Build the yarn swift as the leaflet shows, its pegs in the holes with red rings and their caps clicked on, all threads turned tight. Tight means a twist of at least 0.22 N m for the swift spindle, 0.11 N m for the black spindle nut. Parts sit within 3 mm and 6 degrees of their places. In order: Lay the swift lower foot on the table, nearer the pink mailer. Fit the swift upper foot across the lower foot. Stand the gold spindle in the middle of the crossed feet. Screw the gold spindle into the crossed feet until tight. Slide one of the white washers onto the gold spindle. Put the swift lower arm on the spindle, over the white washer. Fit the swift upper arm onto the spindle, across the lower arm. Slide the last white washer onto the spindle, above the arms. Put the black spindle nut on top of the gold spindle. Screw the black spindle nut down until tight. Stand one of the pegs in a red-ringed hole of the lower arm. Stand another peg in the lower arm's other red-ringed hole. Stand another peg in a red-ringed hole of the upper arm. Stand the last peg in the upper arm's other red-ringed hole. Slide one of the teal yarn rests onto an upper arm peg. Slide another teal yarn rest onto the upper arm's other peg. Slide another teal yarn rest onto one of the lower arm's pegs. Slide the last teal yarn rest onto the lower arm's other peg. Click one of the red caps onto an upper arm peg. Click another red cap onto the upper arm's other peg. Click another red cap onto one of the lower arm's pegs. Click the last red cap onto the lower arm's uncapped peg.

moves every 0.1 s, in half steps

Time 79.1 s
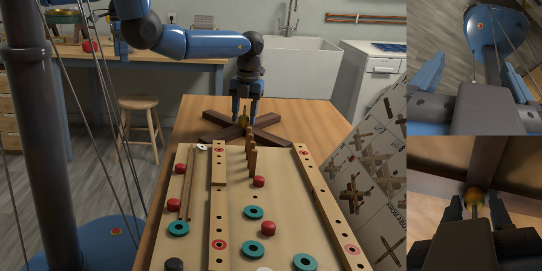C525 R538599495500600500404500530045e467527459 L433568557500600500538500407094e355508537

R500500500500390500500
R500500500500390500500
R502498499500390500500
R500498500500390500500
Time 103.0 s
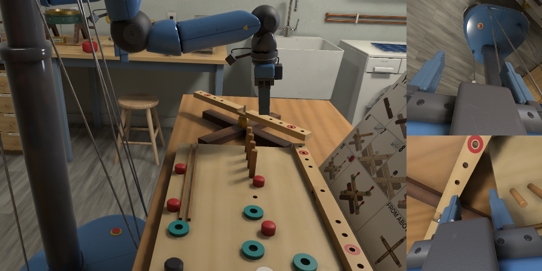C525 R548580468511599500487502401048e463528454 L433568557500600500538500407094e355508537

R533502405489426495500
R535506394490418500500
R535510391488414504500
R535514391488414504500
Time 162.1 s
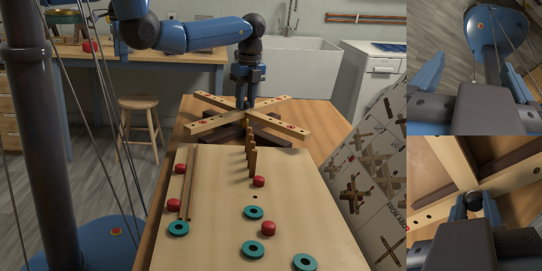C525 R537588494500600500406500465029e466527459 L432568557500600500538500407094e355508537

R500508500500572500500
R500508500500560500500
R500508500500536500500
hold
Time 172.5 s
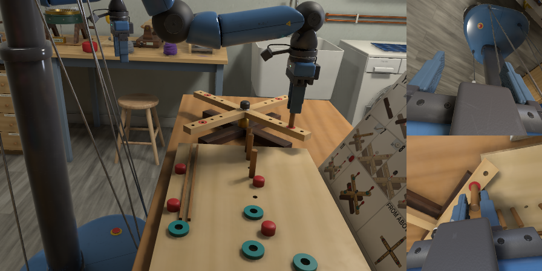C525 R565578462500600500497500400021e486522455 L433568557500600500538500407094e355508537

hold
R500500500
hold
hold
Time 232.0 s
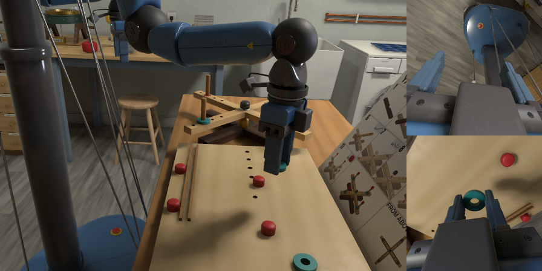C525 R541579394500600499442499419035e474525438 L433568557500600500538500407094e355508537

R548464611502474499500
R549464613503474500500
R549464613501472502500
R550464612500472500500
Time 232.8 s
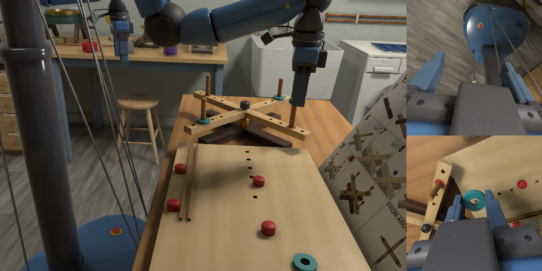C525 R561564444500600499479499402035e484523450 L433568557500600500538500407094e355508537

R546480605502474499500
R534496579502480499500
R522510548502488499500
R509510523
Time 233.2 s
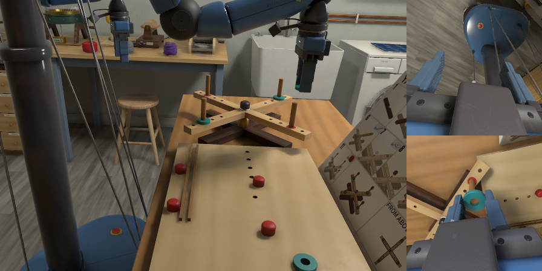C525 R569563461500600500494500400035e491520455 L433568558500600500538500407094e355508537

hold
hold
hold
R493512500506500505500
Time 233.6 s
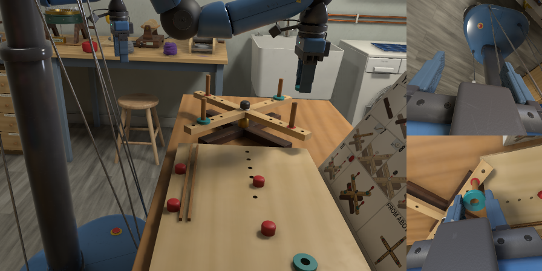C525 R569563462500600500495500400035e491520455 L433568557500600500538500407094e355508537

R487524499514500512500
R486526498515500514500
R487526499514500512500
R492524499510500507500
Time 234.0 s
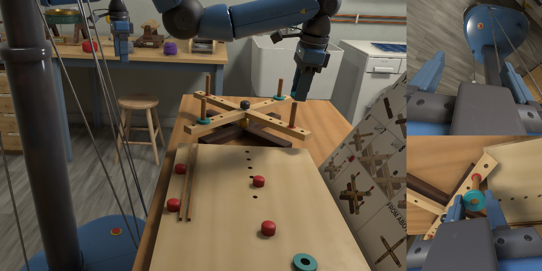C525 R566569462491599510494510401035e492520453 L433568557500600500538500407094e355508537

R497520500506500505500
R498512501
R500506500
R497504502
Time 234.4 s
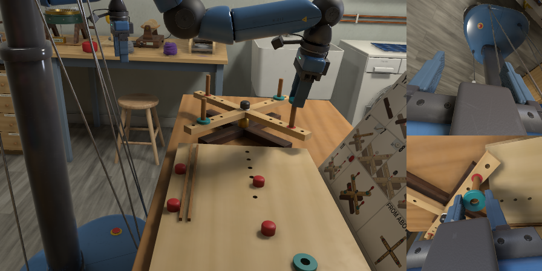C525 R566572462488598513494513401035e493519453 L433568557500600500538500407094e355508537

R496502505498500497500
R498502504487500489500
R500504500481500484500
R499504498482500486500
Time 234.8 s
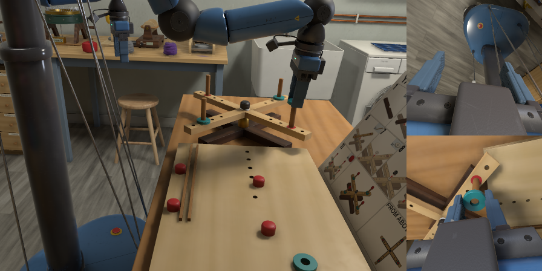C525 R565573462495600505494505400035e489521454 L433568557500600500538500407094e355508537

R500506497489500491500
hold
R502502499499500498500
hold
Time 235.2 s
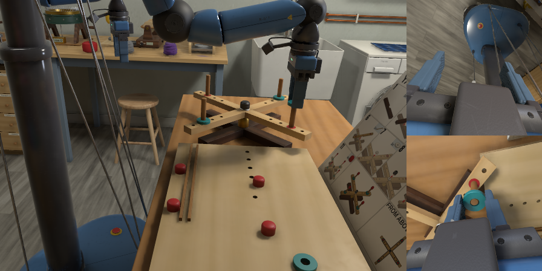C525 R566574462500600500495500400035e487522455 L433568557500600500538500407094e355508537

hold
hold
R498516501
R498534501
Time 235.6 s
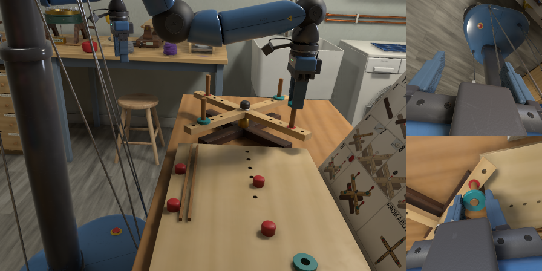C525 R566575462500600500495500400035e486522455 L433568557500600500538500407094e355508537

R500540500
R500540500
R500540500
R500538500
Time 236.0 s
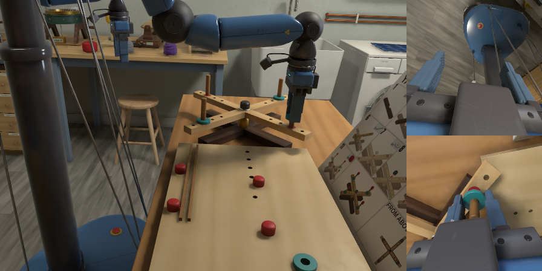C525 R566584462500600500495500400035e486522455 L433568557500600500538500407094e355508537

R500530500
R500522500
R500516500
R500512500
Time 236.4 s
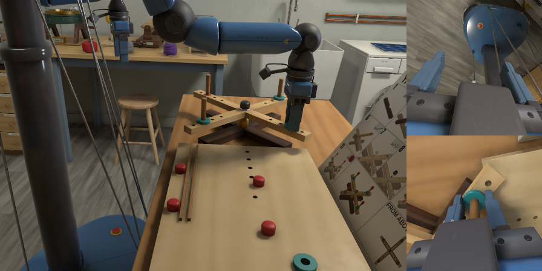C525 R566590462500600500495500400035e487522455 L433568557500600500538500407094e355508537

R498504501
R498494501
R498492501
R498492501500500500518
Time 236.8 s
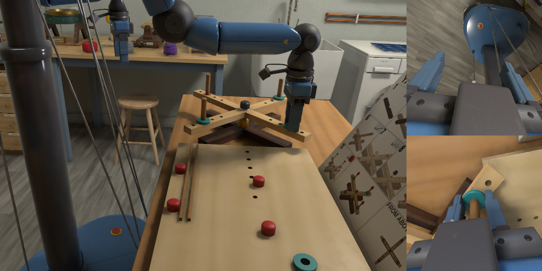C525 R565590462500600500495500400035e486522455 L433568557500600500538500407094e355508537

hold
hold
hold
hold
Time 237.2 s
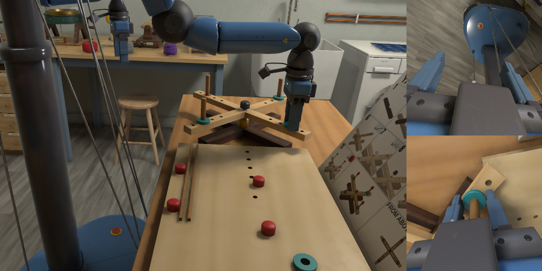C525 R565589463500600500495500400047e486522455 L433568557500600500538500407094e355508537

hold
hold
hold
R500470500
R499436496
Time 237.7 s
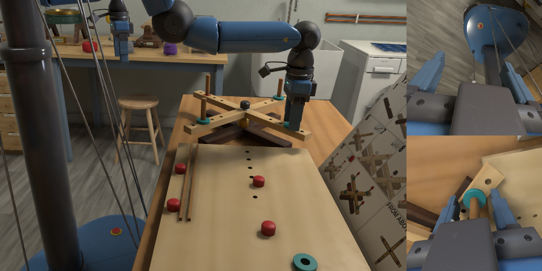C525 R565587463500600500495500400053e486522455 L433568557500600500538500407094e355508537

R499412481500504497500
R497404468504508495500
R496428456507512495500
R495460449507514495500
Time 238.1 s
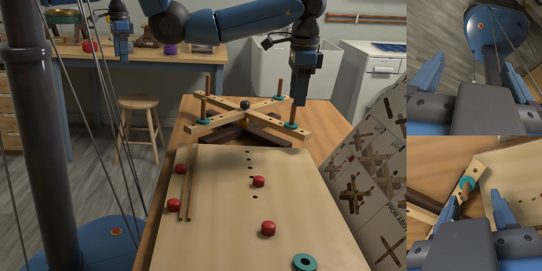C525 R565568456503600503489503401053e484523453 L433568557500600500538500407094e355508537

R495482449504514495500
R494494447504514495500
R491502425504516495500
R489506399503520493500
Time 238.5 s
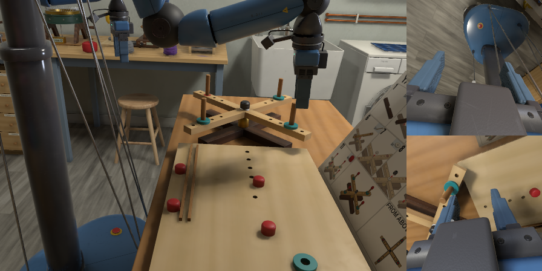C525 R564566445507600505480507402053e481524449 L433568557500600500538500407094e355508537

R486510387503522493500
R484514391501520494506
R487512416498514497500
R492510441497510500500
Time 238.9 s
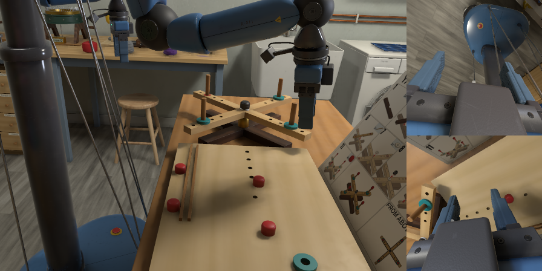C525 R561569420513599505464510407053e479524443 L433568557500600500538500407094e355508537

R494510447497508500500
R491512440496510498500
R484520416495514496500
R478526390494518495500
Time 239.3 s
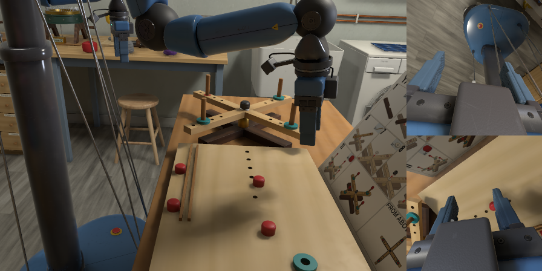C525 R559572405515599502457508410059e479524439 L433568558500600500538500407094e355508537

R474530378491520494500
R473534377488520494500
R471536378487520492500
R471536381486520490500
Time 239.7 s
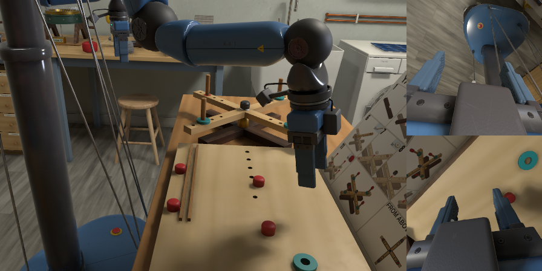C525 R553580378519598492444505417059e479523432 L433568557500600500538500407094e355508537

R470536383483520490500
R471534391483518490500
R478526415487514492500
R485518442491510494500
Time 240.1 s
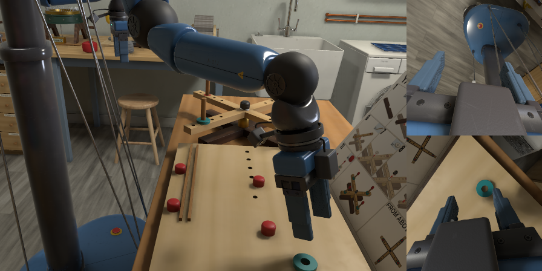C525 R547587355524595480434501425059e479520424 L433568557500600500538500407094e355508537

R493510470
R499502491
hold
hold
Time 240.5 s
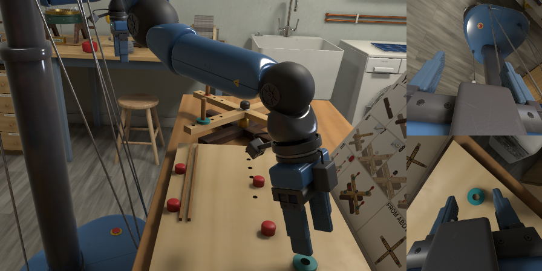C525 R546589351525594477432500427059e479520423 L433568557500600500538500407094e355508537

hold
R498530501
R498560501
R500558503
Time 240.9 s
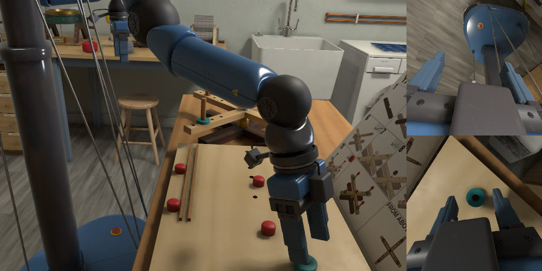C525 R546595351525594477432500427059e480519422 L433568557500600500538500407094e355508537

R501540502
R500522500
hold
hold
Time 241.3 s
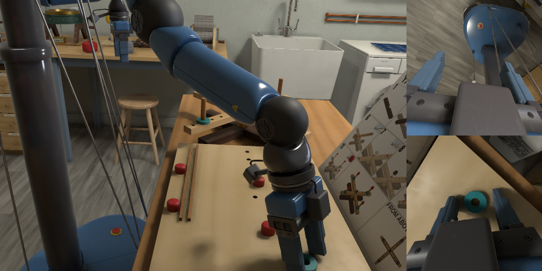C525 R546601351525594477432500427059e481518420 L433568557500600500538500407094e355508537

R500500500500500500460
R500500500500500500460
R500498500500500500460
R500498500500500500460
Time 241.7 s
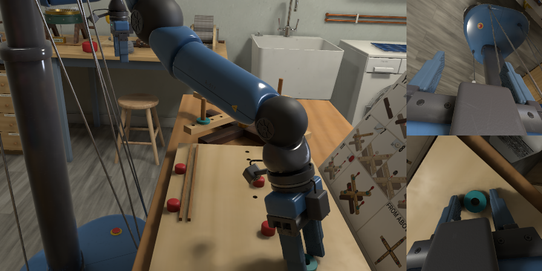C525 R546601351525594477432500427042e481518420 L433568557500600500538500407094e355508537

R500500500500500500460
R500500500500500500490
R500500500500500500490
R500500500500500500490
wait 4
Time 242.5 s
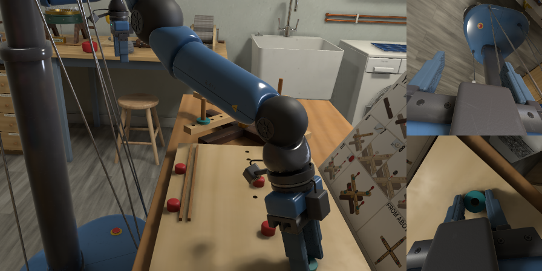C525 R546601351525594477432500427037e481518420 L433568557500600500538500407094e355508537

R498474514500498500500
R496448532500492503500
R492440567501482504500
R486444601502474506500
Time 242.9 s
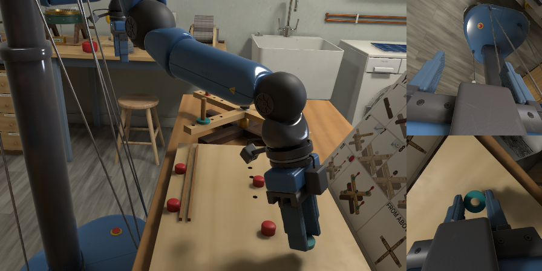C525 R546594356525594478435499424037e476522428 L433568557500600500538500407094e355508537

R483454620502470506500
R480464627502468506500
R482470629503468505500
R482474629503466505500
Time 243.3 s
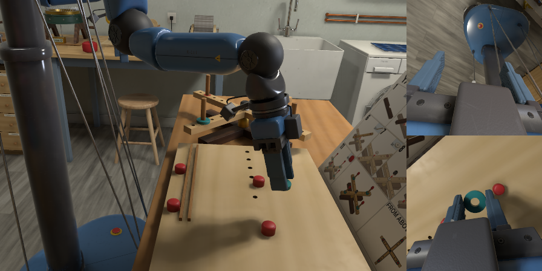C525 R541583386525596485457497410037e463528444 L433568558500600500538500407094e355508537

R482478629503466505500
R480478630503466505500
R478476631503466505500
R478476631504466502500
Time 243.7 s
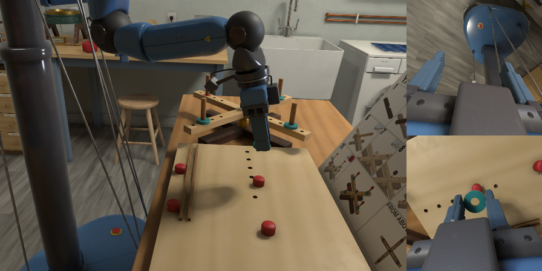C525 R536578415524597493482498402037e450529453 L433568557500600500538500407094e355508537

R478476631504466502500
R477476630504466502500
R476476628504466499500
R476476628504466499500
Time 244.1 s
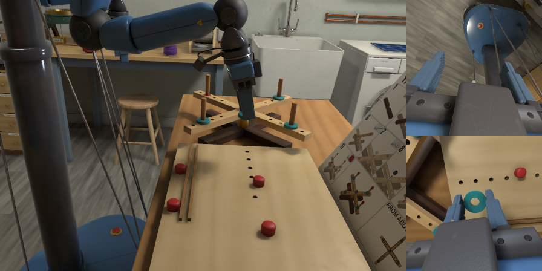C525 R531573440524597500504499400037e438528454 L433568557500600500538500407094e355508537

R474476629504466499500
R473476630504466499500
R473478630504466499500
R473476630503466498500
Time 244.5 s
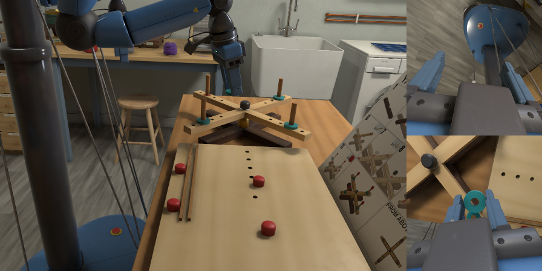C525 R524567471524597509532500405037e434527448 L433568557500600500538500407094e355508537

R471476631505466497500
R470476630505466497500
R470476630505468497500
R470478630505468497500
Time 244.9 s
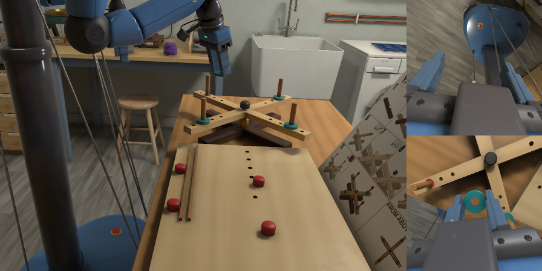C525 R518562496524596515552501414037e442528444 L433568557500600500538500407094e355508537

R470484627504468495500
R472490619504470495500
R478504592502476496500
R486516559503484498500
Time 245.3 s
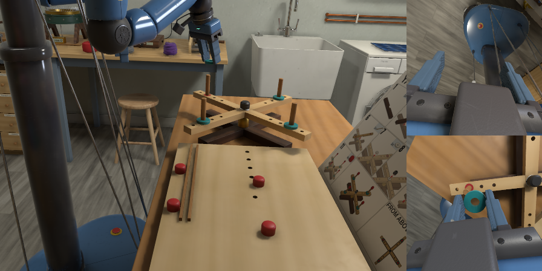C525 R511560524523595523571499429037e451529450 L433568558500600500538500407094e355508537

R494512529
R497502510502498499500
hold
R500500500
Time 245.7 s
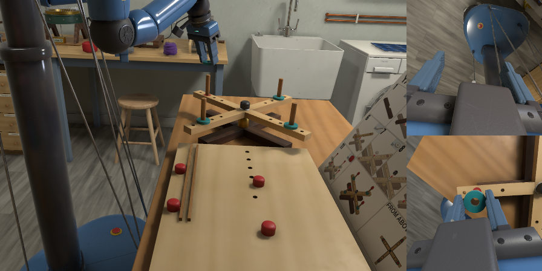C525 R511562528523594525573500432037e452529451 L433568557500600500538500407094e355508537

hold
hold
hold
R503500500
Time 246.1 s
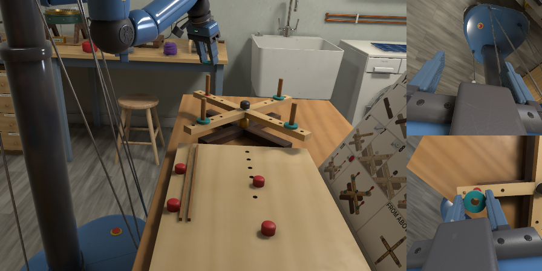C525 R511562528523594525573500432037e452529451 L433568557500600500538500407094e355508537

hold
hold
hold
R498510501494500495500
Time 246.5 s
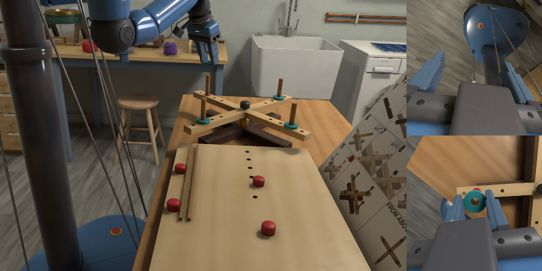C525 R511562528524594524573499432037e452529451 L433568557500600500538500407094e355508537

R496522501487500489500
R496526501486500488500
R497526500486500488500
R498524501489500491500
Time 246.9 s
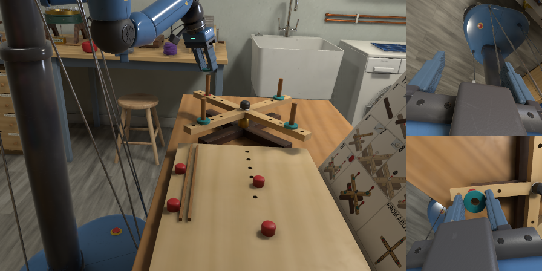C525 R510567528532594515572486432037e452529451 L433568557500600500538500407094e355508537

R498518501494500495500
R500512500496500498500
R502508499
R503504498501500502500
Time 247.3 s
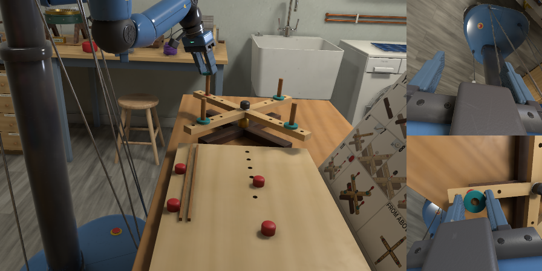C525 R510570528534593512572482433037e452529452 L433568557500600500538500407094e355508537

R504502495505500504500
R502502496513500511500
R500504497519500516500
R500506500517500513500
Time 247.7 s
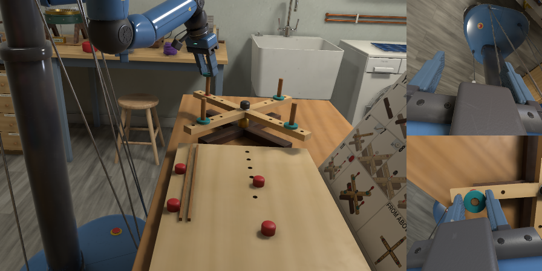C525 R511571527526594521573495432037e451529450 L433568557500600500538500407094e355508537

R498506501511500509500
hold
R498500501503500500500
hold
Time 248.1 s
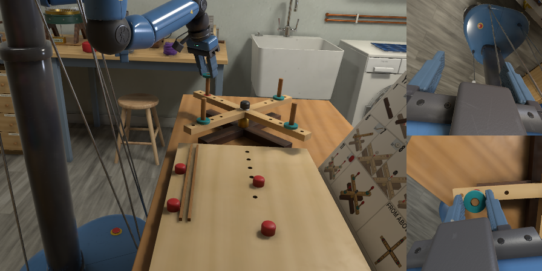C525 R510572527523594525573500432037e450529449 L433568557500600500538500407094e355508537

R500500500500500500500
R500502500
R500518500
R500534500
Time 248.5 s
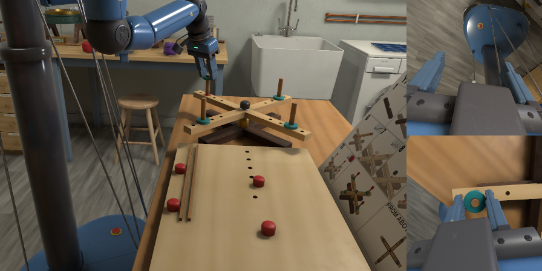C525 R511575527523594525573500432037e450529449 L433568557500600500538500407094e355508537

R500540500
R500540500
R499542498
R499540498
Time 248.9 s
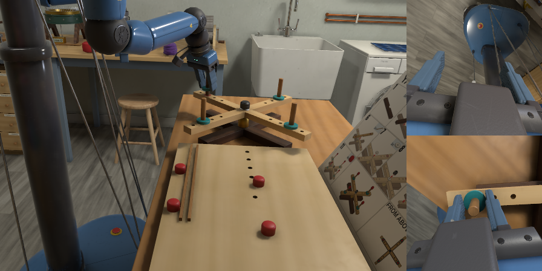C525 R510584527523594525573500432037e450529448 L433568557500600500538500407094e355508537

R500530500
R500520500
R500516500
R500512500
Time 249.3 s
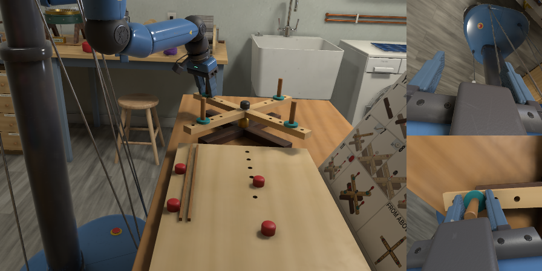C525 R511589527523594525573500432037e450529448 L433568557500600500538500407094e355508537

R502504499
R502494499
R502490499
R500494497500500500517
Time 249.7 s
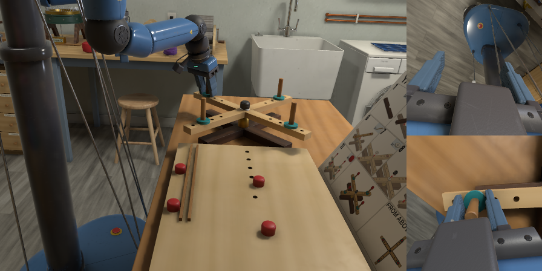C525 R511588527523594525573500432037e450529448 L433568557500600500538500407094e355508537

hold
R500498500
hold
hold
